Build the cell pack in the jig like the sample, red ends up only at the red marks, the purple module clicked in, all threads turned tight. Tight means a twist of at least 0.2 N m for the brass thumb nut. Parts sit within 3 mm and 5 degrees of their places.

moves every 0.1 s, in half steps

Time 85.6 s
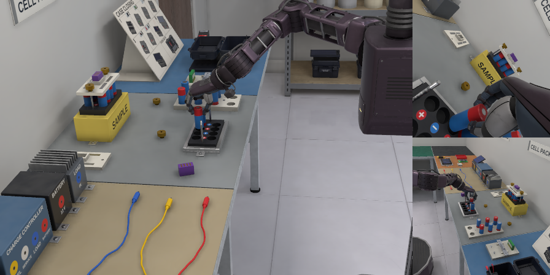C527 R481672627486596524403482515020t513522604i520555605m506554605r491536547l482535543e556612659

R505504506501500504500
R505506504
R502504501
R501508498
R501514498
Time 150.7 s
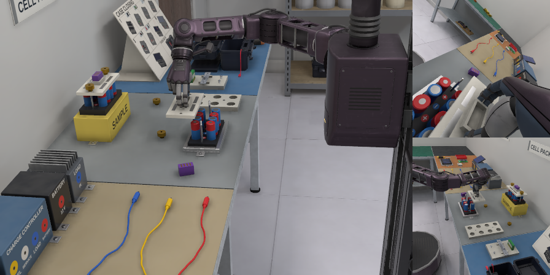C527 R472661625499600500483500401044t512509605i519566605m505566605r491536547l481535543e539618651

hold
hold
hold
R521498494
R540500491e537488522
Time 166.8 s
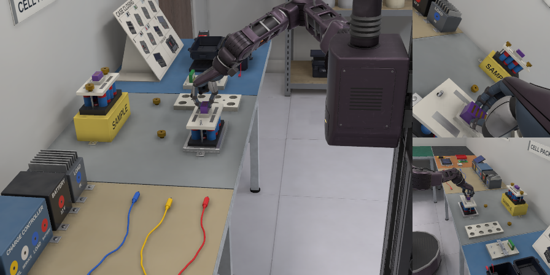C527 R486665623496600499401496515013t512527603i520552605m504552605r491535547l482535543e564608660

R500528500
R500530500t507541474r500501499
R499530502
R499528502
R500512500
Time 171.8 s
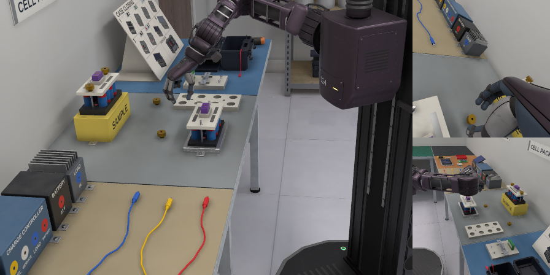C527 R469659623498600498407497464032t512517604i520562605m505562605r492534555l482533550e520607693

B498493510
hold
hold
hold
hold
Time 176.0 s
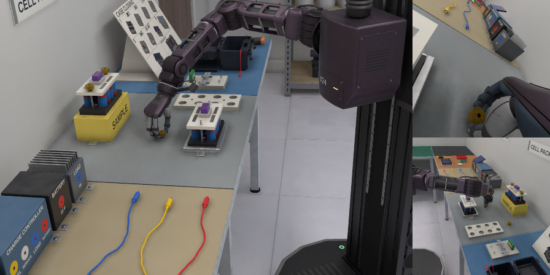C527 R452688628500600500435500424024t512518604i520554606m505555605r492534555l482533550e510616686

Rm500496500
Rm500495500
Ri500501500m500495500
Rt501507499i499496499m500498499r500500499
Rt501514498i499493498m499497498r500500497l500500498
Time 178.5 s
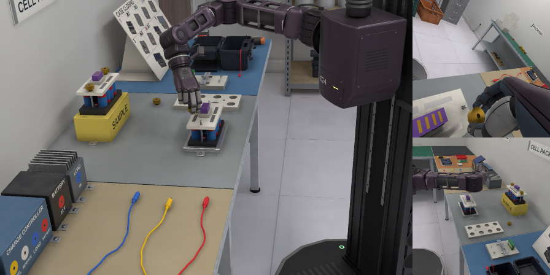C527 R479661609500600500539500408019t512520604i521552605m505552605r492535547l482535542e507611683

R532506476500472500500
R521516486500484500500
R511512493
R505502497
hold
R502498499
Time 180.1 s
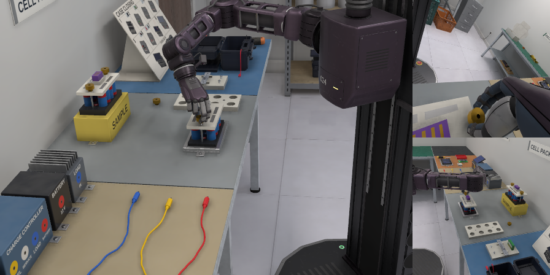C527 R483667606501600501548500412020t512519604i519552605m505552605r491536547l482535542e504612679

R502506499
hold
Rm500494498
hold
Rt500516496
Rt500518495i499492497m500493497
R502500499500506500500t501522494i499490497m500491496
R502500501498516501500t501522493
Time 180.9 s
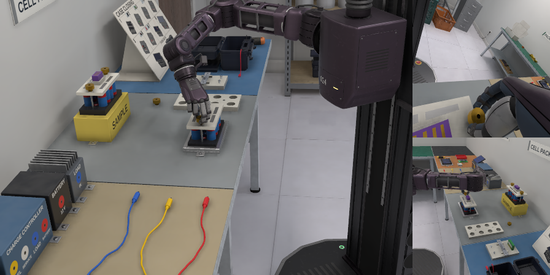C527 R484667606501600501547500412020t512519604i520551605m505552605r491536547l482535542e505612679

R502500501499544504500t502524493i498488497m500489496
R502500501501580502500i498489496
R502500501500602500500t503521494i498489496
R502502501500602500500t504523493i498488496m499487495e534484538
R502502501500596500500m499487494
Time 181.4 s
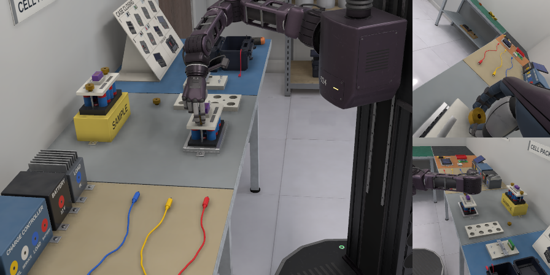C527 R483667606500600501479501402019t509521604i520551605m506553606r491536547l482535542e512610688

R504502499500594500500t506523493
R504502499500598500500
R504500499500604500500
R505500497500612500500
R505500497500614500500e449492434
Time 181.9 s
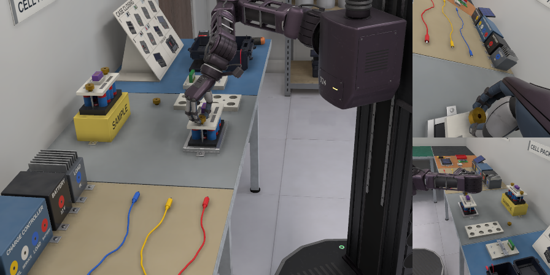C527 R483667606501600500418501443019t509521604i520551606m506553606r491536547l482535542e510610686

R506500495500610500500t507522493i498488495m499485494e441458411
R508502494502604501500e444400376
R508502494502608499500e458360343
R505500497504616499500t509522493m499486494e479364328
R503500497504620499500e498396334
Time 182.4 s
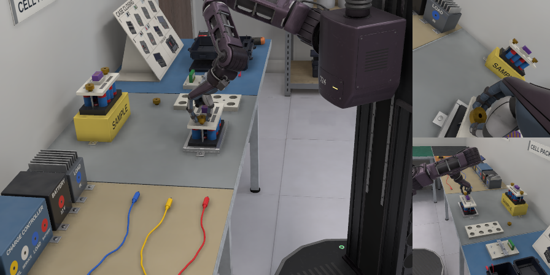C527 R483668606501600499409501540018t510522604i521552605m505554606r491536547l482535542e499588656

R505500497504622499500e513422347
R506498495502622501500t508520494i497486495m499483492e524438361
R506498494502610501500e522464394
R505498491500570500500e512486441
R503498490500530500500t502519494i496483494
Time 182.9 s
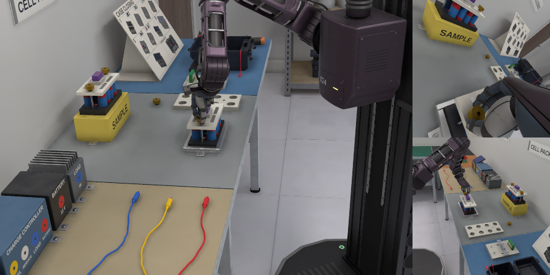C527 R484668607500600500466500594018t516523604i521554606m505554606r491536547l482535542e503575629

hold
hold
R502498494498496499500t500513496i497488496m500489495
R501498496498486499500t500504499i499496499m500497499
R501498498500452500500t500499500i501501500m500501500
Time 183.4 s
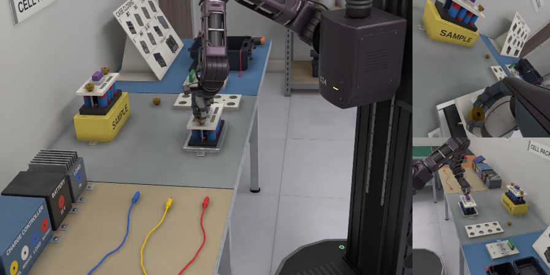C527 R483667607500600500462500592020t515522604i520554606m504554606r491536547l482535542e503575629

R501498496500414500500t500497500i501503500m500504500e504492541
R503498497500390500500t500495500i501506500m500506500e500498569
R502498499500386500500t499492500i499509499m500509499r500500503l500499501e497510593
R502500501500388500500t498496500m501507499r500498505l500498504e497524614
R502500499500386500500t498499500i499503499m501503499r500499503l500499503e501542634
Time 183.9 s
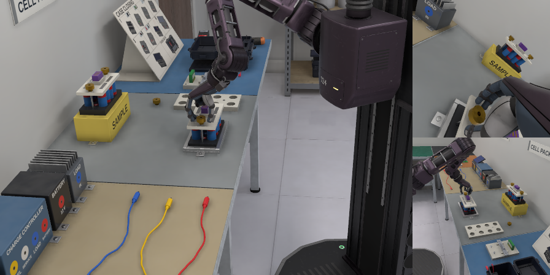C527 R484668607501600500404501528036t514515604i520564605m505564605r491535551l481533545e503576646

R502498499499386502500r500498504l501499505e513556648
R500498500499386502500i500498500r500499504e527564651
R500500500500386500500m500499500l501500503e539568639
R500500500500390500500
R500500500498400499500l500500501
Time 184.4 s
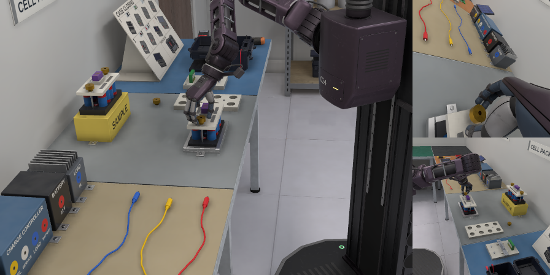C527 R484668607501600501421501438034t513516604i520562605m505563605r491534555l482533549e509589678

R498498499498414499500l500500501
R498498499498422501500
R499498498499426502500e505524518
R499500498499428502500e498538514
R499500498500430500500e492556512
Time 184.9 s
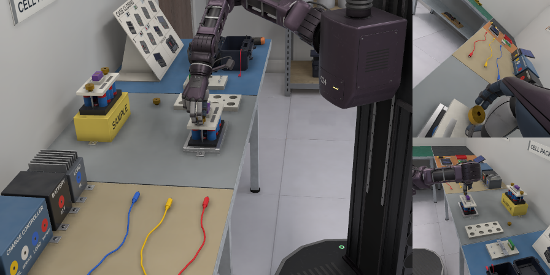C527 R483667607500600500473500404034t513516604i520562605m505563605r491534555l482533550e512596685

R501500498500418500500e484570504
R502500499500402500500
R502500499498388499500
R501498496498384499500
R501498496498386499500e451506427
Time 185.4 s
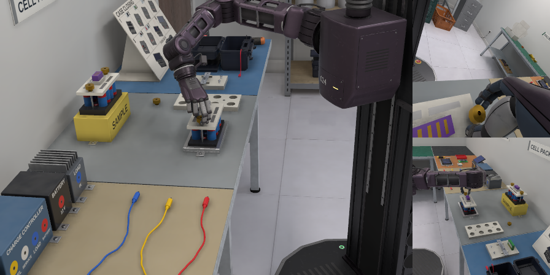C527 R483667607501600500555500417034t513516604i520562605m505563605r491534555l482533550e505608679

R503498497500384500500
R503498497499390502500e460474412
R504500495500396500500e466432391
R501500498500416500500e483406392
R500498500502450501500
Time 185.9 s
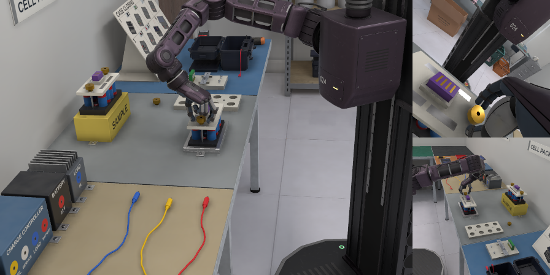C527 R483668606501600500599499484034t513516604i520562605m505563605r491534555l482533550e496598656

R501496502499482502500e502470473
hold
hold
R505500497t499503500i500497500m500497500
R505500497502502501500t499505500i500495500m500495500e500508508
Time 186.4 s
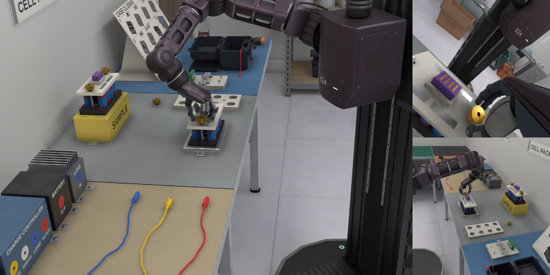C527 R483667607500600499599500487031t513517604i520561605m505561605r491534555l482533550e496594652

R505500497502504501500e500512513
R502500499500508500500t500504500i500495500m500495500e500514515
R502500499500514500500t500499500i500495500m500495500
R502500499500528500500i500495500m500495500e506510529
R504500499500562500500i499500500m500495500e514524563
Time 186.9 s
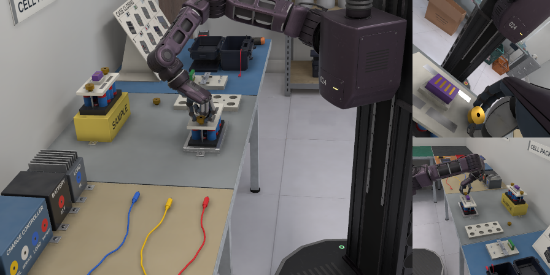C527 R484668606500600500596500472023t512519605i521555606m505554605r491534555l482533550e496597656

R502500501500596500500t501506499i499498499m500499499e527544598
R502500501500616500500t502516497i499495499m500496498r500500498l500500499e540552615
R502498501500622500500t503524493i499490497m499492496l501500498
R502498499499624502500i499489497m499490496r500500497e555516592
R502498499499620502500t504522493i498488496m499488495l501501498
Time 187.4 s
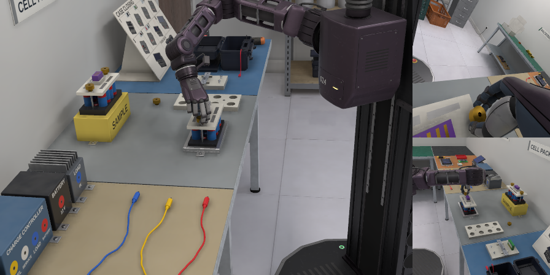C527 R484668607500600501532501405019t511523604i521554605m505555605r491534553l482533548e505604679

R502498499499610502500r500500498l501500498
R502498499498594499500r500500498l500500498e532484533
R503498497498584499500i498488496r500500498l500500498e522496523
R503498497500582500500e514520521
R503498497500582500500m500488495r500501498l500500498e506536514
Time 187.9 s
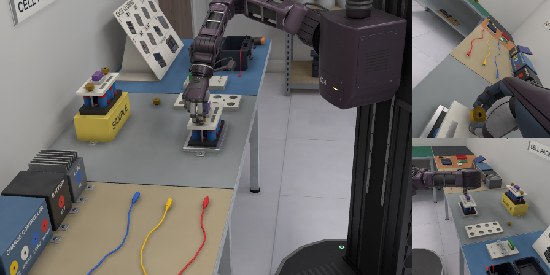C527 R484668606501600500463501407019t511523604i520553605m504555605r491534550l482534545e513604688

R502498499500588500500e496540501
R502498499499600502500
R502498499501612502500r500501498l500501499
R503498497502618501500e442478422
R504500495500622500500e435428384
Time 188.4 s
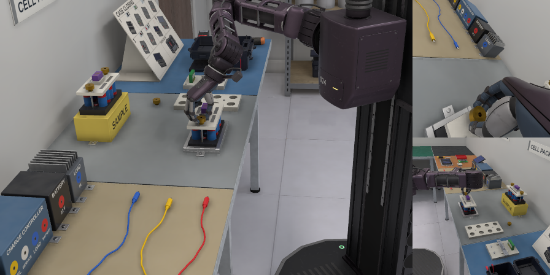C527 R484668606501600500406501466019t511523604i520554605m505555605r492535548l482534543e506608681

R504500495502624501500e445372343
R502498499504624501500e468362323
R502496501506624500500e494382329
R504498501504624499500e511410342
R504498501504624501500e523430356
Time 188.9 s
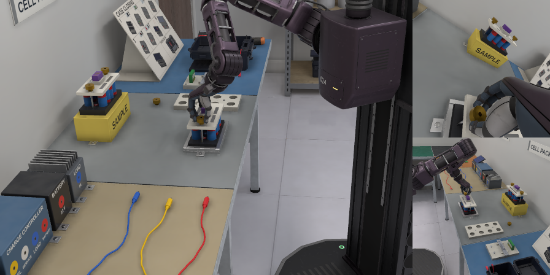C527 R483668606501600499429501571019t512523604i520554605m505555605r492535548l482534543e500581643

R504496501504616501500e519462391
R502496499502580501500
hold
hold
hold
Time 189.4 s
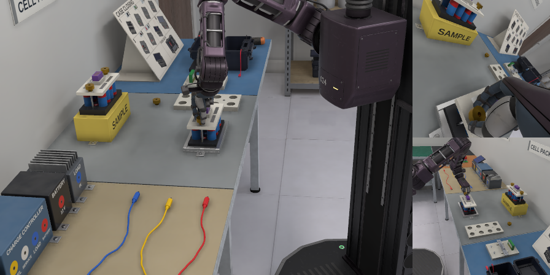C527 R483668607500600499467501594019t512523604i520554605m505554605r492535548l482534543e502576630

hold
Rt504521493i497487495r500501499l500501499
Rt502511497i499493498m500494498
R503498497500496500500t499500500i501500500m500499500r500499500l500500501
R503498497500472500500t499498500i501502500m500502500r500499501l500499501
R502498499500432500500t500496500i500504500m500504500
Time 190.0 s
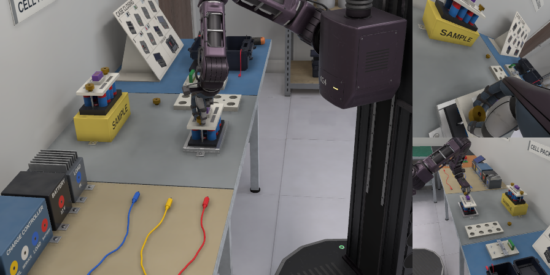C527 R483668606500600500461500592022t513522605i521556606m504556606r492535547l481535543e502576630

R502498499500402500500t500493500i499507500m500507500r500500501l501499502
R502498499500388500500i499507500m501507500r500500502l501499503e504496570
R502498499500386500500t500497500i499504500m501504500r500499505e499514600
R502498499498386501500r500499504e499534627
R502498499498388501500m500499500l501499502e507546640
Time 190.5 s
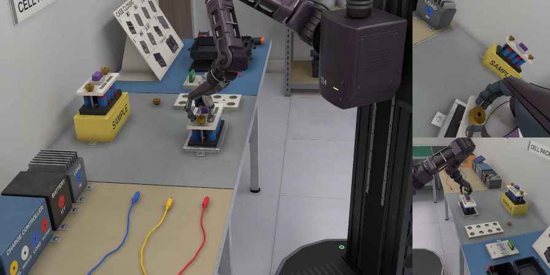C527 R483668606501600500404501528035t513516605i520563606m505563606r492534552l482533546e503577649

R503500497499386502500r500500502l501499502e518560648
R502500499499386502500e532566642
R502500501500388500500r500500502l500500502e541564627
R500498500500394500500r500500502e541554600
R501500498500408500500
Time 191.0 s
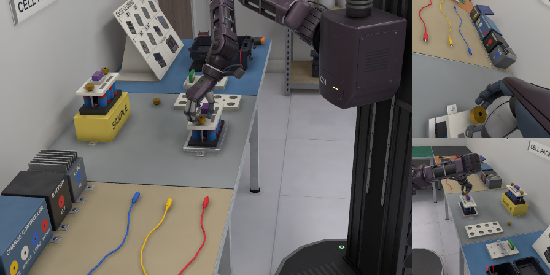C527 R484668607501600501421501439034t513516605i520563606m505562606r492534555l482533549e510591679

R499500498498418499500l500500501
R499500498498424499500e510520522
R498498499498428501500e505530518
R500498500499432502500e498542514
R501498498499430502500e492558512
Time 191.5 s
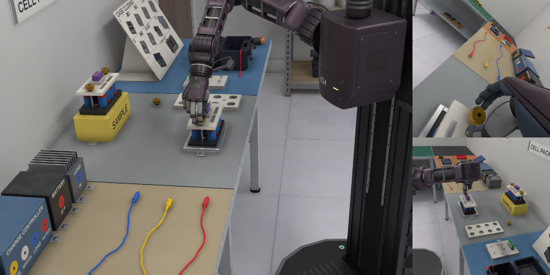C527 R484668606501600500467500405034t513516605i520563606m505562606r492534555l482532550e512597685

R502500499500414500500e481572500
R502500499500398500500
R504500499498388499500
R503498497498386499500
R503498497498386499500e452502425
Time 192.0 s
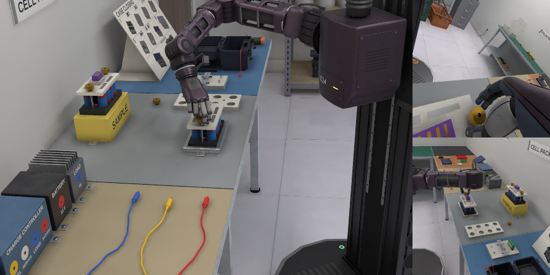C527 R484668607501600500552500414034t513516605i520563606m505562606r492534555l482533550e504609678

R501498498500386500500e453492415
R503498497499392502500e460462406
R503500497500398500500e471420389
R502498501499426502500e486414404
R499496502501462502500
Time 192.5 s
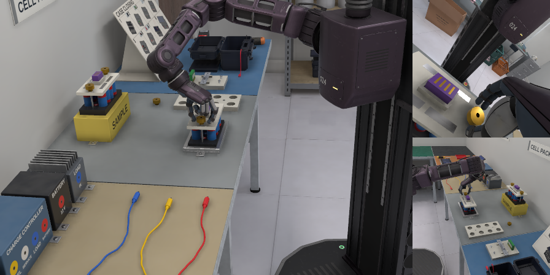C527 R484668606501600500598499482034t513516605i520563606m505562606r492534555l482533550e496597655

hold
hold
hold
R501500496500502500500t500505500i500494500m500494500
hold
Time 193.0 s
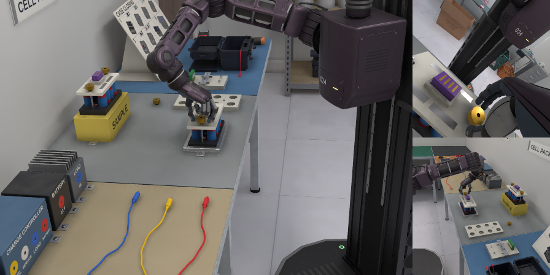C527 R484667607500600500599500487033t513516605i520562606m505561606r492534555l482533550e496595653

R502500499500504500500t500505500i500494500m500494500
R502498501500506500500t500504500i500494500m500494500
R502498501500514500500t500499500i500494500m500494500e502510520
R502498499500528500500t500499500i500494500m500494500
R502500499500562500500t501509498i499496499m500496498e514530565
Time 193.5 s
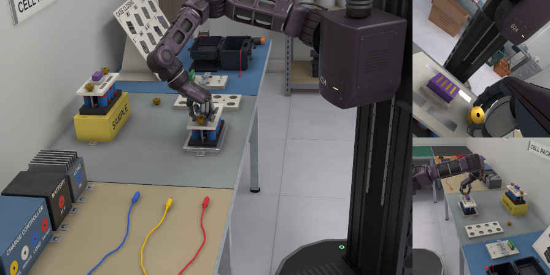C527 R484667606501600500597499477023t512519605i520554606m505554607r492534555l482533550e496597656

R502502499500596500500t502519495i499493497m500493496r500500498l500500498e527546598
R500502500500618500500t503526492i498490496m500491495l501500498e540552615
R502498501500622500500t503524492r500500497e551538608
R502498499500618500500i498489496m499488495l501501498
R502500499500614500500i498488496r500500498e551504572
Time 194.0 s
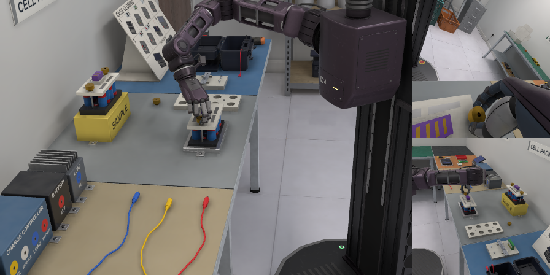C527 R483668607500600500542500409019t511522604i520554605m506554606r492534553l483533548e505605679

R502500499500604500500t504522493r500500498l500500498
R502498499500594500500e533490537
R505500497500586500500r500500498l500500498e523498526
R505500497500584500500e516516522
R505500497500586500500t505522493r500500498l500501498
